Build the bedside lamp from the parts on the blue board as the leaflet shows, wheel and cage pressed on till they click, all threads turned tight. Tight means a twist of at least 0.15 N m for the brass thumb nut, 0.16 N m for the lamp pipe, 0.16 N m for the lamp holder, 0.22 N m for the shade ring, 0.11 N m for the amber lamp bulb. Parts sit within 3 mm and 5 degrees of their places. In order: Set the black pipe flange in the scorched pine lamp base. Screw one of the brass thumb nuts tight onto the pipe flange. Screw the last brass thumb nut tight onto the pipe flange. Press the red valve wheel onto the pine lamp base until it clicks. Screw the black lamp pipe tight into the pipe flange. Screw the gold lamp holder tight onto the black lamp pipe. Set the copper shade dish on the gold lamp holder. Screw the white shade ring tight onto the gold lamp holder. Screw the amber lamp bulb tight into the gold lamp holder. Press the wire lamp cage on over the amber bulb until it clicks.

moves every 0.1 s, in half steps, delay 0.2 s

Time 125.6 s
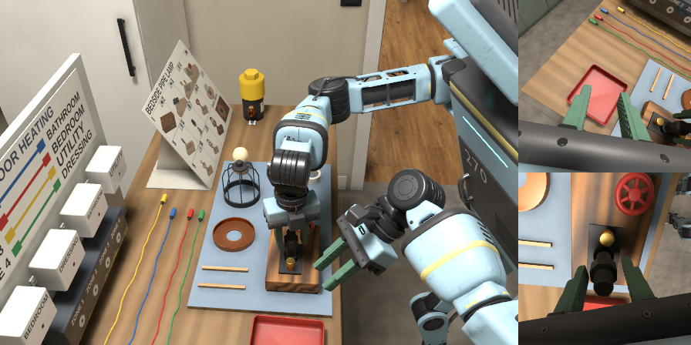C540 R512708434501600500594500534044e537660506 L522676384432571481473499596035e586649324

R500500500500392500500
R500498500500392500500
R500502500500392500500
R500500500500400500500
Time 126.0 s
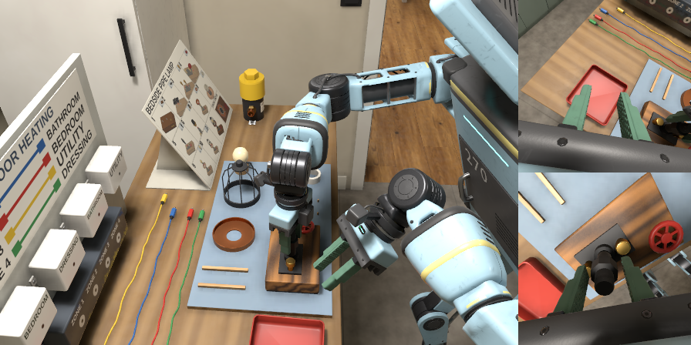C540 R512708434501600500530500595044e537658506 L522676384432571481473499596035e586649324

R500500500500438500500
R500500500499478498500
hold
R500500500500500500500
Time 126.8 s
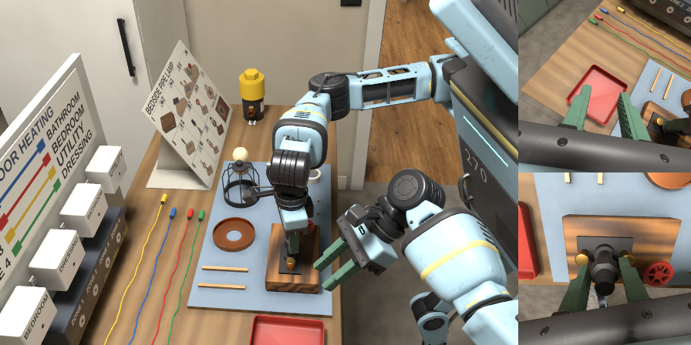C540 R512708434501600500487500599033e537657506 L522676384432571481473499596035e586649324

R500502500500602500500
R500502500500606500500e500502500
R500502500501608502500
R500502500502608499500
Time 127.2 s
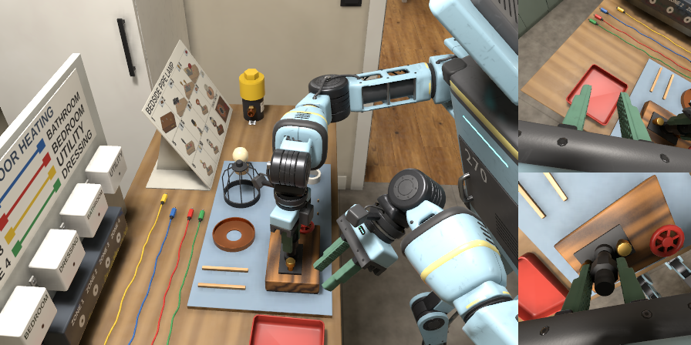C540 R512708434501600499552500586032e537659506 L522676384432571481473499596035e586649324

R500502500502608499500
R501502502502608499500
R501502502502608499500e502504499
R501502502502608499500
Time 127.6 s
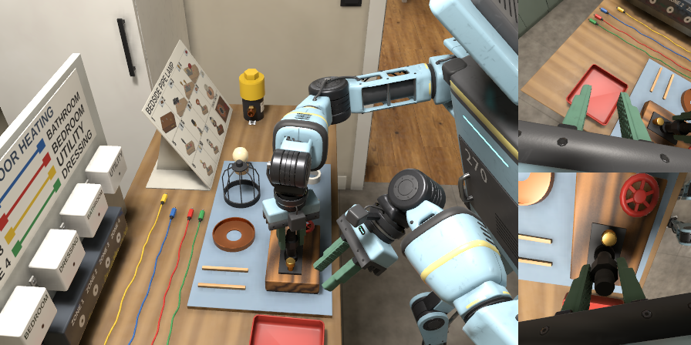C540 R511708434500600499599500511032e537661506 L522676384432571481473499596035e586649324

R501502502502608499500
R501502502502608499500
R503502500502604499500e500506497
R503502500502578499500
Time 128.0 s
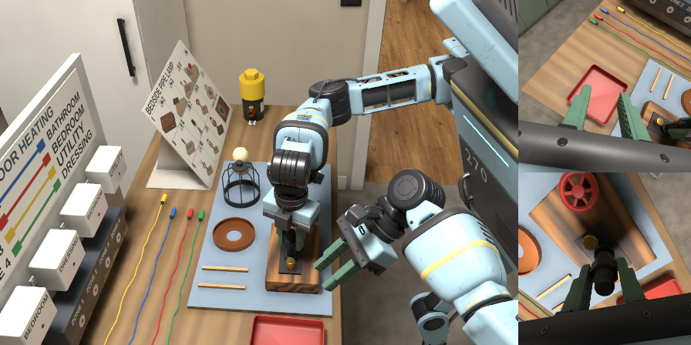C540 R511708434500600499576500435032e538663506 L522676384432571481473499596035e586649324

R503502500502550499500
R503502500502538499500
R503502500502536499500
R503502500502536499500
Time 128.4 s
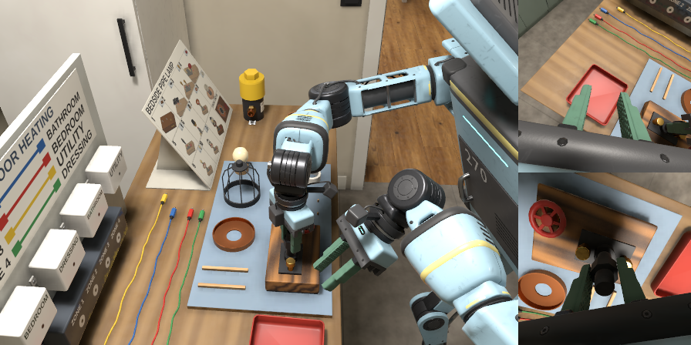C540 R511708434500600499541500409032e538663506 L522676384432571481473499596035e586649324

R503502500502540499500
R503502500502566499500
R503502500502592499500e502506496
R503502500502604499500
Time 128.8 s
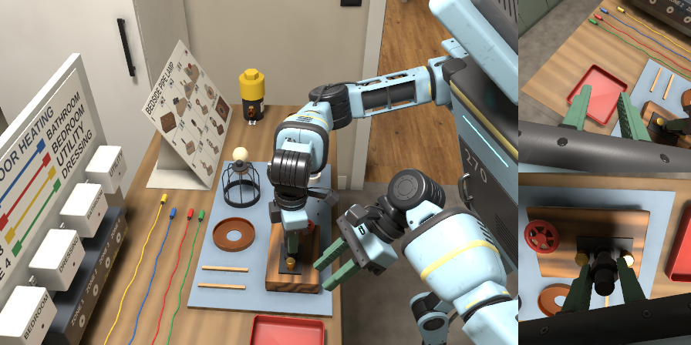C540 R511708434500600500502500400032e538665505 L522676384432571481473499596035e586649324

R503502500500608497500
R504502499500608497500
R504502499502608499500e503510495
R504502499502608499500
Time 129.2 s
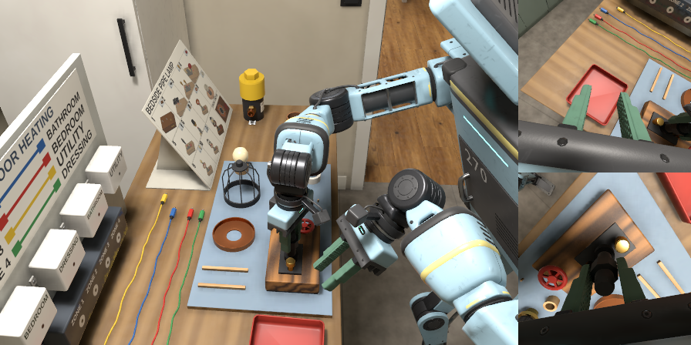C540 R511708434500600500429500430032e539668504 L522676384432571481473499596035e586649324

R504502499500600497500
R503502497500562497500
R503502497502522499500
hold
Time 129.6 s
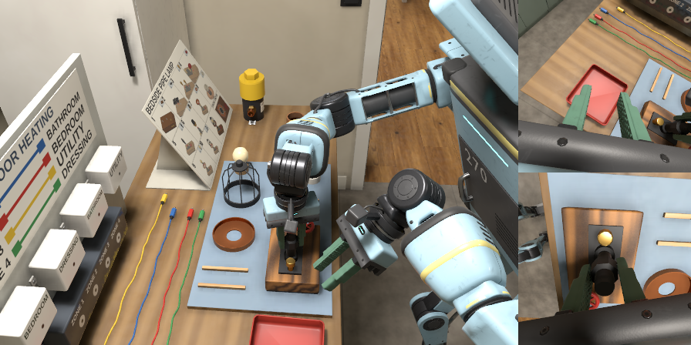C540 R511708434500600500401500487032e539669504 L522676384432571481473499596035e586649324

hold
R500500500500500500500
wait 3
R502500499500466497512
R503500497500432497500
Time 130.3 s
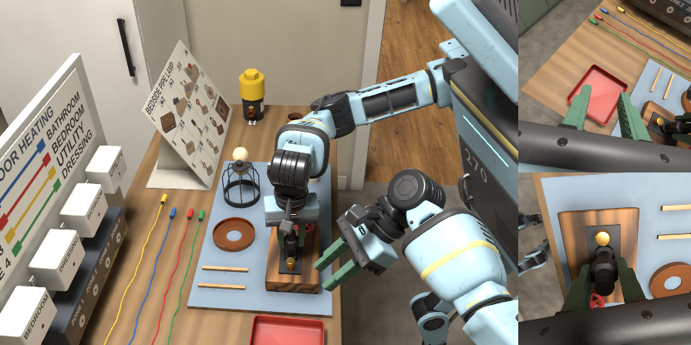C540 R511708434500600500400500492032e539670503 L522676384432571481473499596035e586649324

R502500499499410498500
R500500500500398500500
R500500500500392500500e495482507
R500500500499392498500
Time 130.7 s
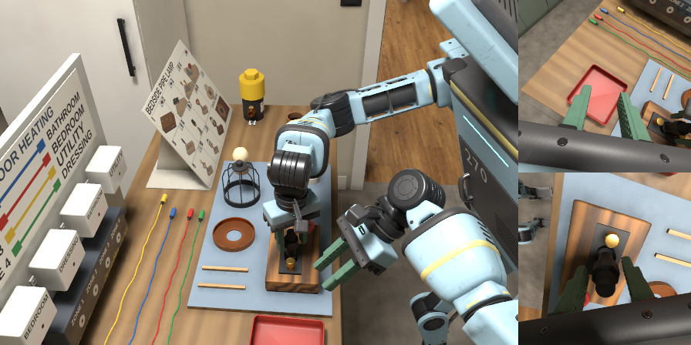C540 R512708434501600500413501451044e539669504 L522676384432571481473499596035e586649324

R498500501499392498500
R500500500500392500500
R500498500500392500500
R500500500500392500500e497484505
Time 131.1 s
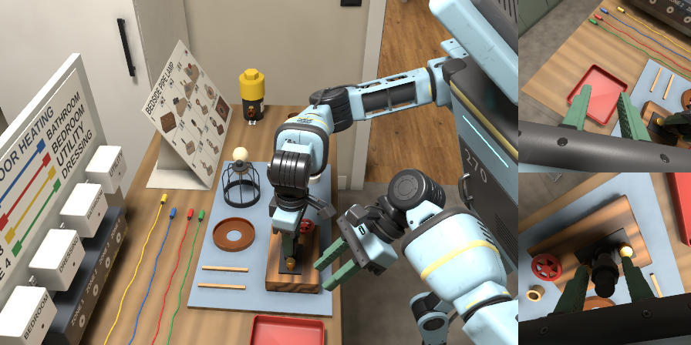C540 R512708434501600500477500403044e538666505 L522676384432571481473499596035e586649324

R500500500499392498500
R500500500499390498500
R500500500500390500500
R500500500500392500500e500488503
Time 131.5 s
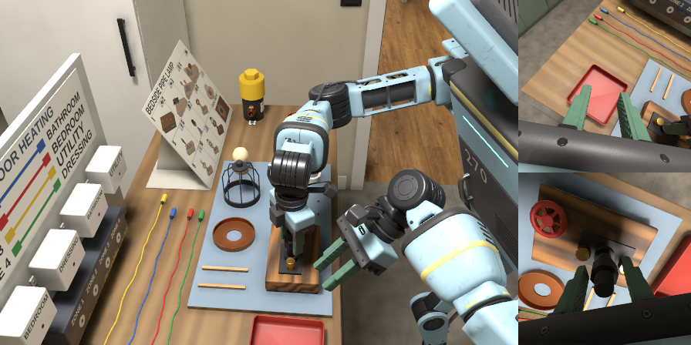C540 R512708434501600500564499423044e538663505 L522676384432571481473499596035e586649324

R500500500500392500500
R500500500497392500500
R500500500499392498500
R498500501500392500500e498488501
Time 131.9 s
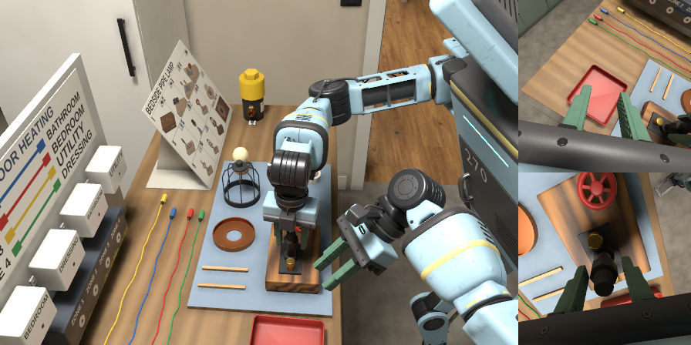C540 R512708434501600500600499495044e537661506 L522676384432571481473499596035e586649324

R500500500500392500500
R500500500500390500500
R500500500498390501500
R500500500498392501500
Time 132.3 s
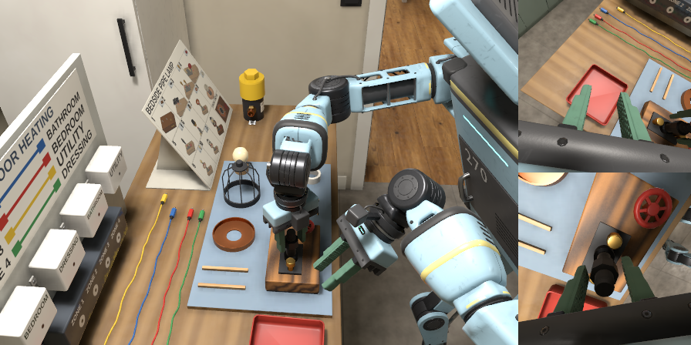C540 R512708434501600500579499562044e537659506 L522676384432571481473499596035e586649324

R500500500500392500500e497488500
R500500500500400500500
R500500500500438500500
R500498500500478500500
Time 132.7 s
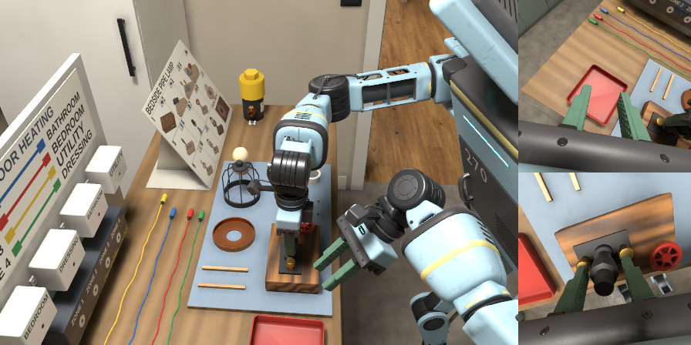C540 R512708434501600500508500600044e537658506 L522676384432571481473499596035e586649324

hold
hold
R499502498500534500476
R500502500500570500500
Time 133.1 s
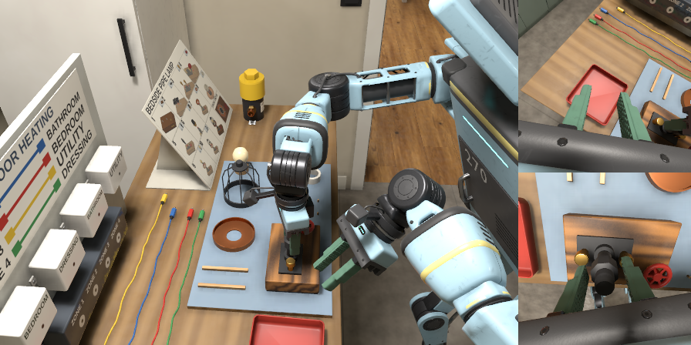C540 R512708434501600500480500598044e537658506 L522676384432571481473499596035e586649324

R500502500500594500500e501504502
R502502499500608500500
R502502499500612500500
R502502499500614500500e502506499
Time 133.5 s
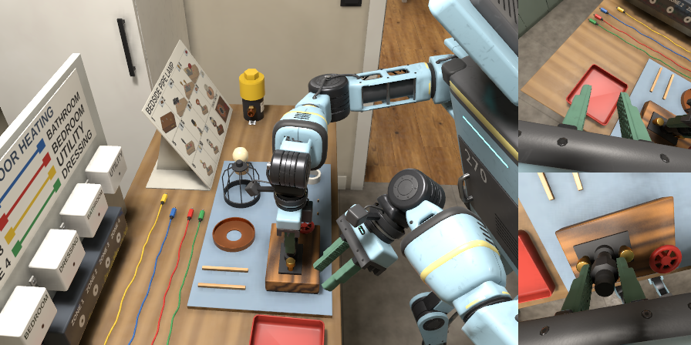C540 R511708434501600500524500597032e537658506 L522676384432571481473499596035e586649324

R502502499500614500500
R502502499500614500500
R502502499500614500500
R502502499502614499500e500506497
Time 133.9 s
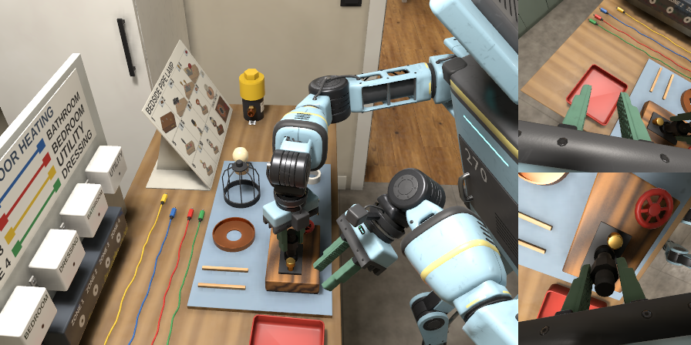C540 R511708434501600499594500535032e537661506 L522676385432571481473499596035e586649324

R502502499502614499500
R502502499502614499500
R502502499502614499500
R502502499502614499500e502508496
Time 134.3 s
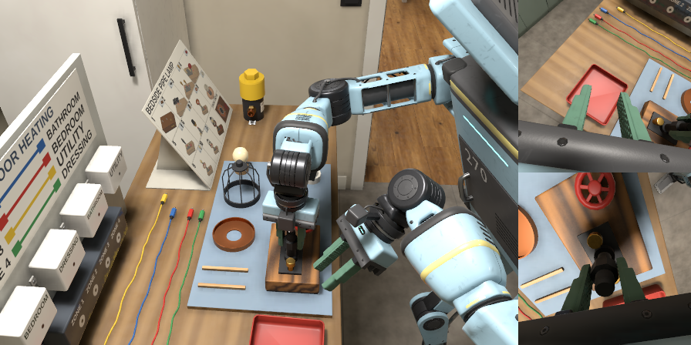C540 R511709434500600499592499461032e538662506 L522676385432571481473499596035e586649324

R502502499502616499500
R503502500502616499500
R503502500502614499500
R503502500502610499500e502508496
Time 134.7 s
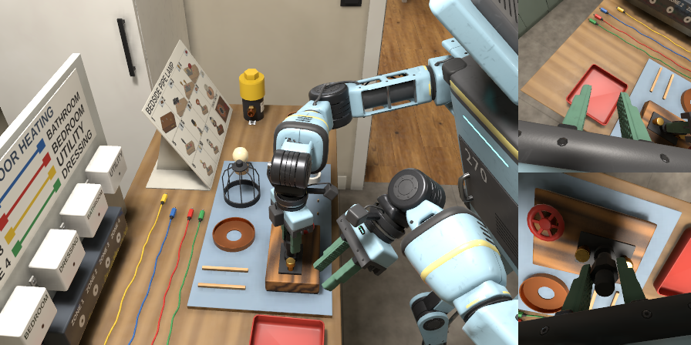C540 R511709434500600499519499402032e538665505 L522676384432571481473499596035e586649324

R503502500502588499500
R503502500502560499500
R503502500502532499500
hold
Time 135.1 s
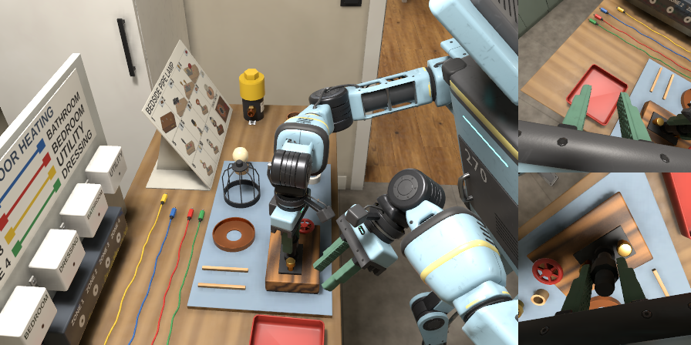C540 R511709434500600500449499414032e538667505 L522676384432571481473499596035e586649324

hold
R503502500502526499500
R503502500502550499500
R503502500502552499500
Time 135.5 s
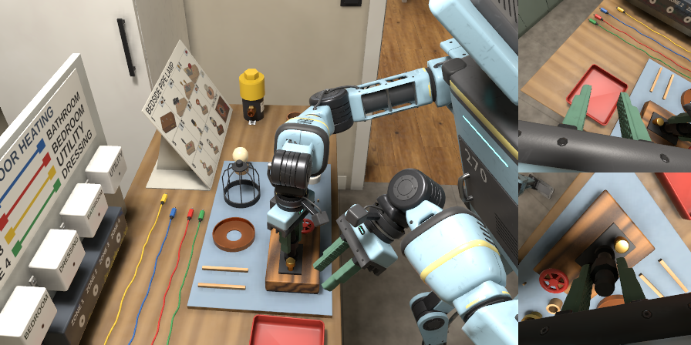C540 R511709434500600500439499421032e539667504 L522676384432571481473499596035e586649324

R503502500500542497500
R503502500500524497500
R503502500502510499500
hold
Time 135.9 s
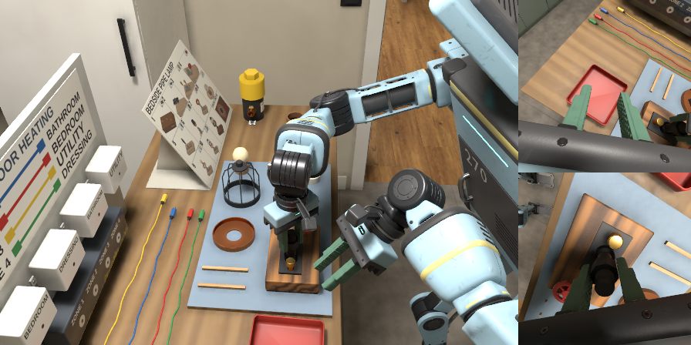C540 R511709434500600500416500446032e539669504 L522676384432571481473499596035e586649324

hold
R503502500502516499500e500496500
R503502500502532499500
R503502500500534497500
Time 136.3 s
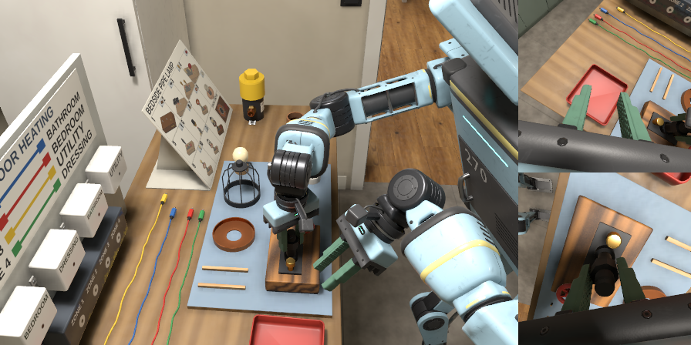C540 R511709434500600500413500450032e539669504 L522676384432571481473499596035e586649324

R503502500500528497500
R503502500502518499500
hold
hold
